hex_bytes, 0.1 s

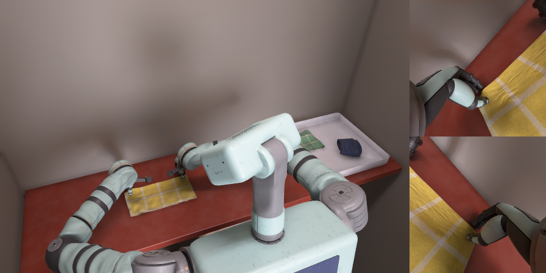R -98 929 905, 0 100 0, -36 0 93, 20, tips 13 23 105, 18 56 105, 4 56 105. L -286 929 834, 0 100 0, 35 0 -94, 20, tips 13 -23 105, 18 -56 105, 4 -56 105. Base. Camera 947, -1 63 77, 100 1 0

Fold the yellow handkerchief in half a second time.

8027E47638027FE797B397FD7E28038008298008008247FF80880578A7FF800872B358018288007FE7DC8028007DC7FF800800800
